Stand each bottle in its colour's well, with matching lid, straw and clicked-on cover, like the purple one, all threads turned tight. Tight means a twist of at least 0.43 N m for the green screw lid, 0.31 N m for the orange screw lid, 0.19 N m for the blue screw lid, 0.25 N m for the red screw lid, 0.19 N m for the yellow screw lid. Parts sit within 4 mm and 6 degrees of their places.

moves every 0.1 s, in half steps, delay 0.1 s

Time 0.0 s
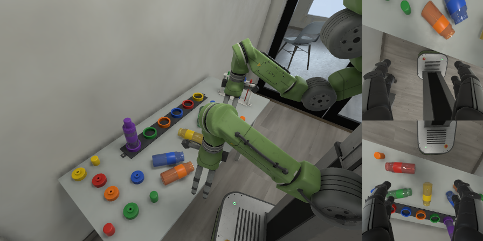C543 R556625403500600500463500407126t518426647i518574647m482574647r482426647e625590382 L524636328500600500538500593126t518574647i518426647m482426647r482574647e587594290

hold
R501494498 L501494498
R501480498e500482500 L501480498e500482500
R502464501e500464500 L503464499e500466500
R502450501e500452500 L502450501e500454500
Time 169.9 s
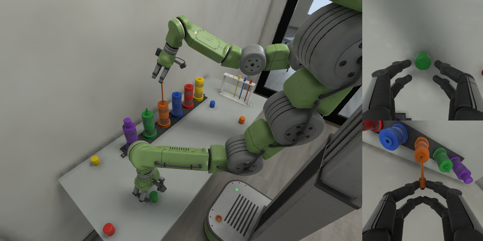C543 R475612441460591510476500403005t518489645i518511645m482505643r482494643e573575416 L472679332500600500435500424047t518531647i518469647m482469646r482531647e549608327

R504604500
R504598500
R504574500 L502498501
R503542499
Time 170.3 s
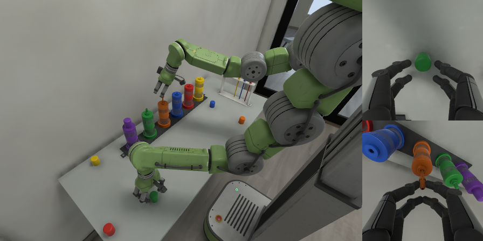C543 R475634441460591510476500403005t518489645i518511645m482505643r482494643e575582416 L472679332500600500435500424047t518531647i518469647m482469646r482531647e549608327

R503516499
hold
hold
hold
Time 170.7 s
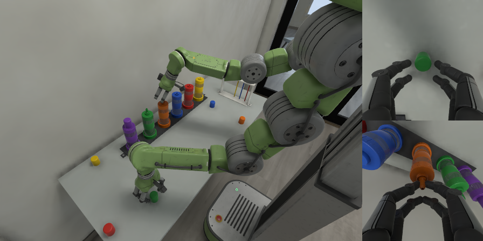C543 R475640441460591510476500403005t518489645i518511645m482505643r482494643e576583416 L472680332500600500435500424047t518531647i518469647m482469646r482531647e549608327

hold
R502496501t500508497i500488495m500492496r500509496 L502500501t500494500i500505500m500505500r500495500
Rt500501500i500499500m500499500r500501500 L503502499t500489500i500511500m500511500r500489500
Rt500499500i500501500m500501500r500499500 Lt500488500i500512500m500512500r500488500
R504496500t500499500i500501500m500501500r500498500 Li500511500m500511500r500489500
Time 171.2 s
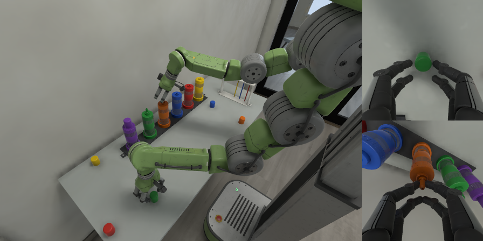C543 R475639441460591510476500403007t518488646i518512646m482506644r482494644e576583416 L472680332500600500435500424037t518526647i518473647m482473646r482527647e549608327

Rt500498499i500501499m500502499 Lt500487495i500519493m500517493r500482493
R504494500t500498500i500502500m500502500r500498500 L502498501t500469483i500543474m500538476r500461476
R502482501t500494500i500506500m500508501r500493501 L502490501t500456469i500557451m500548457r500452457
R505464503i500505501m500509503r500491502 L502478501i500556453m500538467r500463467
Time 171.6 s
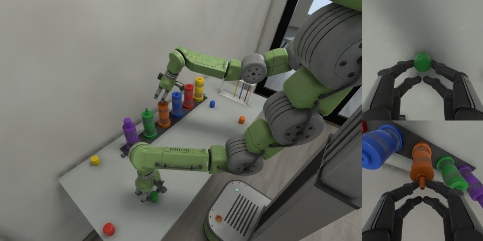C543 R475639441460591510476500403012t518486646i518514646m482508644r482492644e576583416 L472680332500600500435500424027t518521646i518478647m482494640r482505640e549608327

R524446514500502500500m500509502r500492502 L503460502t500454467i500559448m500540465r500460465
R550440525500506500500r500495501 L503446506500504500500t500455468i500560447r500460465
R575460542500514500500i500501500r500497501e548516508 L503436524500520500500e496498503
R594486552498520499500 L505440544500538500500e492496510
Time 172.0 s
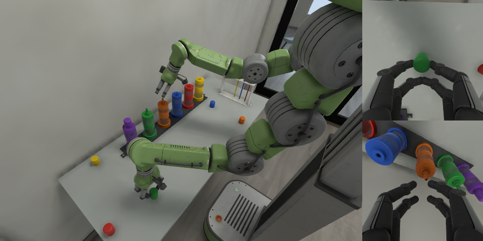C543 R478631443460591510475500403021t518481646i518519646m482517646r482483646e579584416 L472674332500600500435500424026t518519645i518477646m482496639r482504639e549608327

R602502559498522499500m500501500 L504446559500554500500
R603504562501524498500r500499500 L503456568501566498500
R602504559501526498500t500500501 L503460573501570498500
R602502559501526498500 L503460573500570500500
